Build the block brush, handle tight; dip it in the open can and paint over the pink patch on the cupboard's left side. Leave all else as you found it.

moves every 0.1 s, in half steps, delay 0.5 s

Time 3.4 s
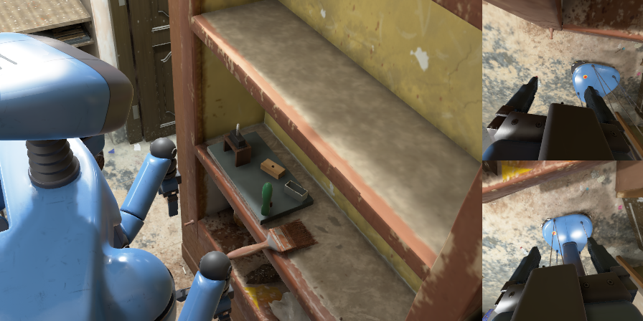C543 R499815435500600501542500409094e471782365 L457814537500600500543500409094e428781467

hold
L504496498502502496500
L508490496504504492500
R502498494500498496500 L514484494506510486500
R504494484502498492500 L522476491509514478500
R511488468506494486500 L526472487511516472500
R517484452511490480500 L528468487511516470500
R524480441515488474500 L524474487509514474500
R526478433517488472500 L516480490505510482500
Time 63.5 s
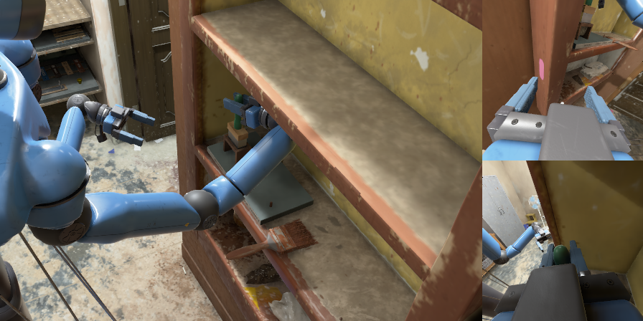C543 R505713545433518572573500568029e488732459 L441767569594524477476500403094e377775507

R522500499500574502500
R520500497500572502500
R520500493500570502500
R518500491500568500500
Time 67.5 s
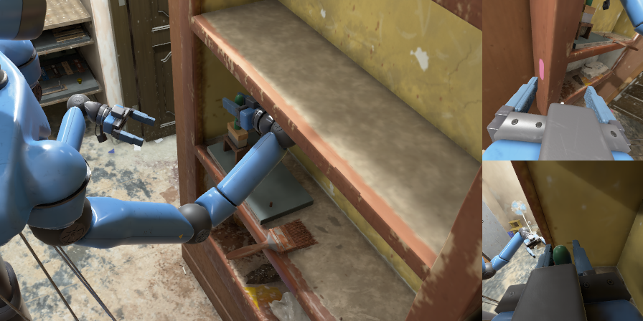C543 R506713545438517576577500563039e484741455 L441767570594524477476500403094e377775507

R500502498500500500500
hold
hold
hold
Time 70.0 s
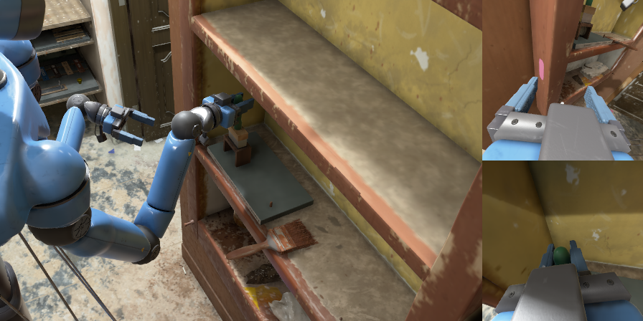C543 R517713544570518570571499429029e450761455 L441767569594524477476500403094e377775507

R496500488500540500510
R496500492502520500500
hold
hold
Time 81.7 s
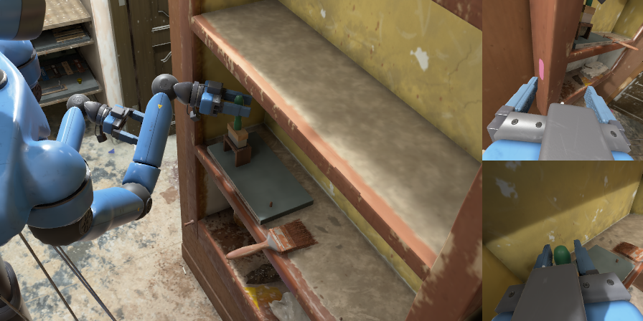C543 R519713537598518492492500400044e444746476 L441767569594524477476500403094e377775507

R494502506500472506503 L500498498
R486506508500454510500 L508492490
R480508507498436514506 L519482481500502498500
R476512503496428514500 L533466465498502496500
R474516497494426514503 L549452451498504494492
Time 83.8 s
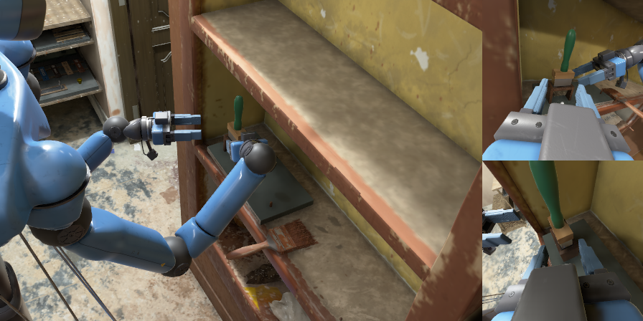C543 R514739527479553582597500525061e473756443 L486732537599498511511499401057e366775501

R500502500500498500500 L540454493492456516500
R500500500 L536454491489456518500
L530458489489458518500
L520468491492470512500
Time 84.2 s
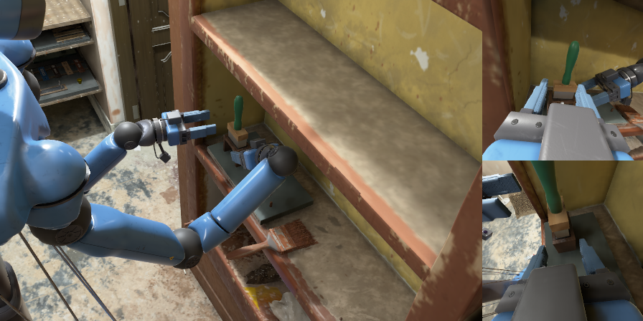C543 R517745525463557573589500545064e480751445 L494726536594501534534499406054e378775507

L512480494494482508500
L504490498498492504500
hold
L496500502500500500500
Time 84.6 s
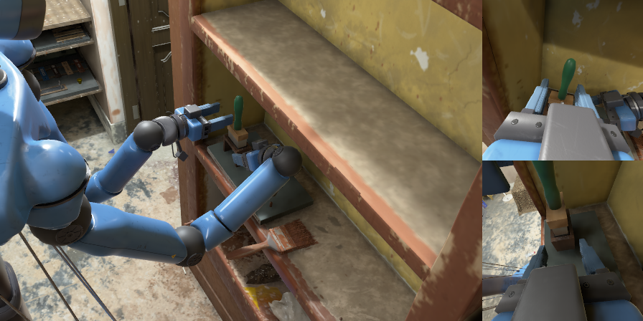C543 R518747525461557572588500548064e481750445 L503716534578513561562499421054e407770503

hold
R500500500 L502500502
R498504504 L506502506
R494510512 L512504512
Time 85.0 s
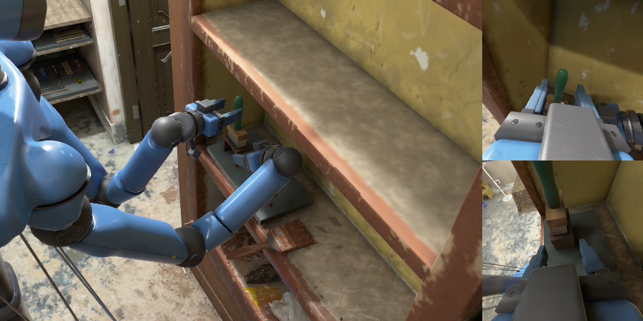C543 R518747525461557572588500548064e481750445 L507711532566521572574500432054e421764498

R487518524 L521508525
R483522532 L529510537
R485522528 L531512541
R489518520500500500460 L531510539
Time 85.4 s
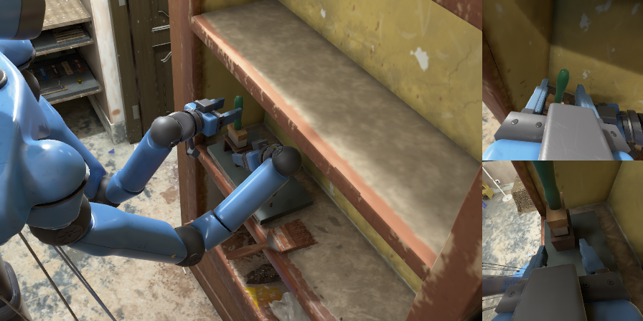C543 R518747525461557572588500548064e481750445 L506711533566521572574500432054e421764499

R492510514500500500460 L527508529500500500500
R494504508500500500460 L519506519500500500460
R498502502 L512504512500500500460
R498500500 L506500508500500500460
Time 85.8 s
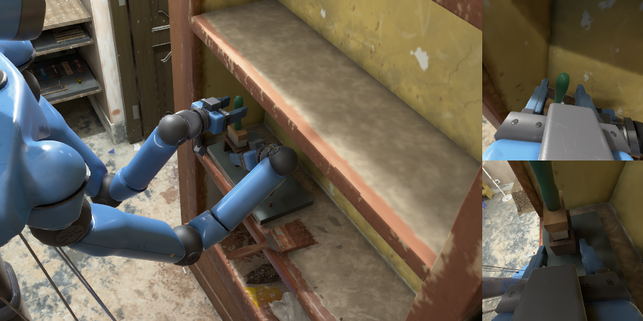C543 R516750530461557572588500548064e479751447 L511713538566521572574500432054e422763501

R498498500500500500460 L502500504500500500460
R498498500500500500490 L500500500500500500465
R498498500500500500490
R498498500500500500490
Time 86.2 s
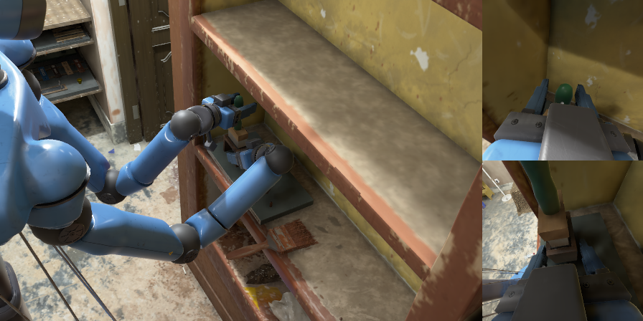C543 R514753533461557572588500548064e477751448 L517715545566521572574500432054e424762504

hold
L498500500
hold
hold
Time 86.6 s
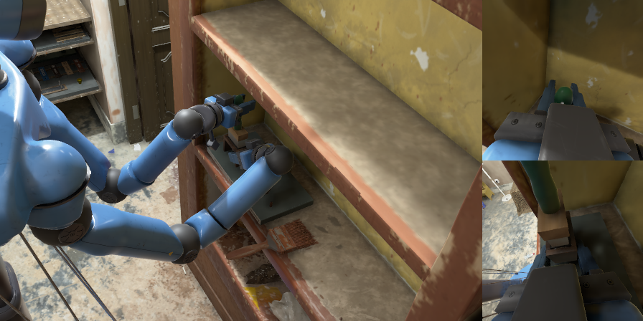C543 R514753533461557572588500548052e477751448 L518715546566521572574500433029e425762505

L502502498500512500500
L504504494500526500500
L506506490500536500500
L508508488500542500500
L508508488500544500500
L506508486500546500500
L506508486500546500500
L504508486500546500500
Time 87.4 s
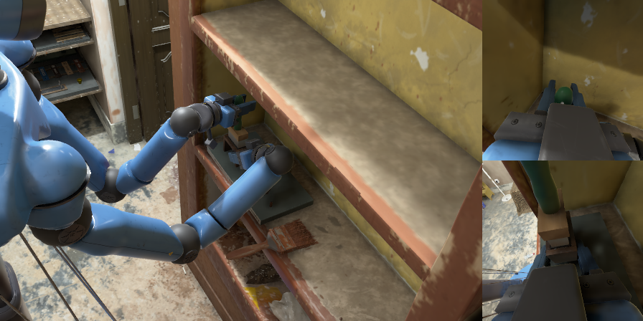C543 R514753533461557572588500548052e477751448 L519715545572521566567500426029e423763506

L502508484500548500500
L502508484500548502500
L500508486500542502500
L498508488500534500500
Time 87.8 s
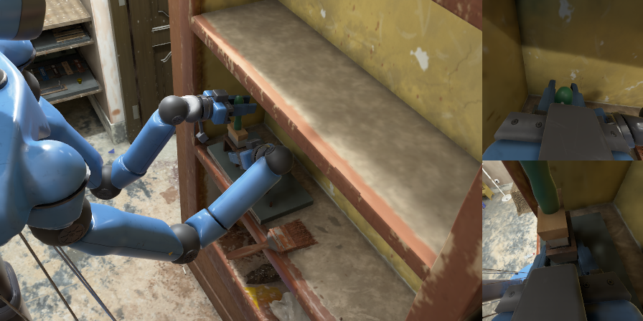C543 R514753533461557572588500548052e477751448 L520715542590521539540500408029e418765512

L498508492500522500500
hold
hold
R498500500500500500512 L498504500500504500500
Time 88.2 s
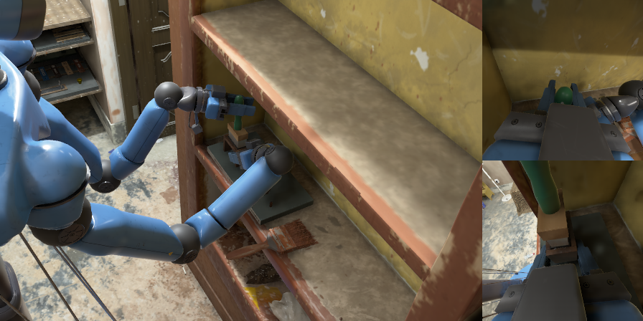C543 R514753533461557572588500548052e477751448 L521715539597521508508500400029e416765519

L498500500500500500500
R500500500
hold
hold
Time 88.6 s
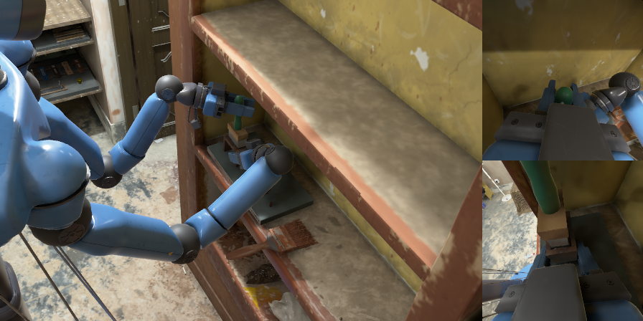C543 R514753533461557572588500548052e477751448 L521715538598520495495500400029e416765522

L500500500
hold
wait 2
R502494492 L498488500
R509488480500502500500 L498474500
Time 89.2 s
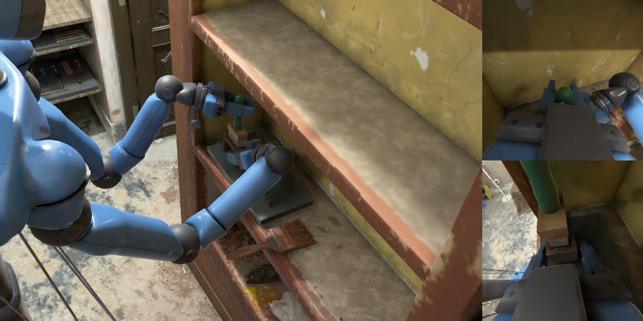C543 R514753533461557572588500548064e477751448 L521715538598520495495500400029e416765522

R519482461502506500500 L498448500
R526472445504510500500 L496432498500500502500
R526452443514508504500 L480440489496498508500
R519434449522504507500 L461462481492498514500
R513428458522502509500 L445510474491500520500
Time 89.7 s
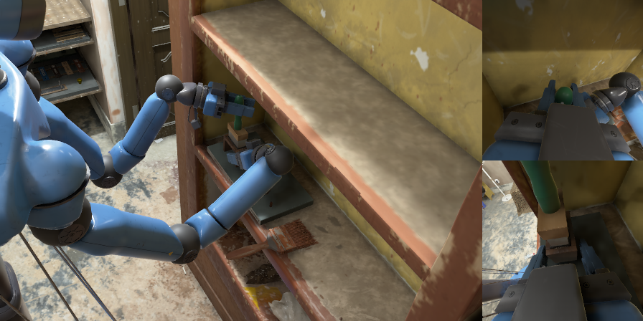C543 R514753533461557572588500548064e477751448 L521715538598521495495500400029e417765522

R505432472520500511500 L437556474491502520500
R501450482514500510500 L439584478494504516500
R500472488506500508500 L444594482498506510500
R500488494 L450598485502508508500
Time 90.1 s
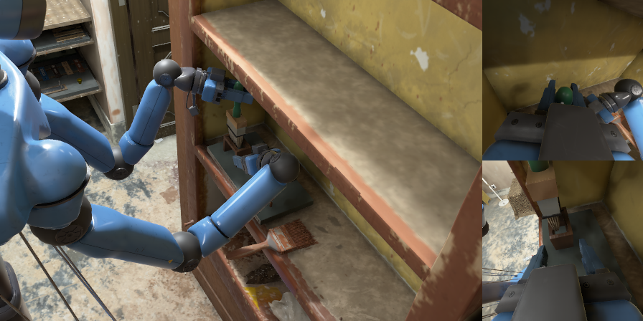C543 R519746523464553577590499543064e479753442 L519703537597523495496499400029e426759526

R500498498502500500500 L452596485502508506500
R500500498 L452596483502508506500
L452598483502508506500
L454596485502508506500
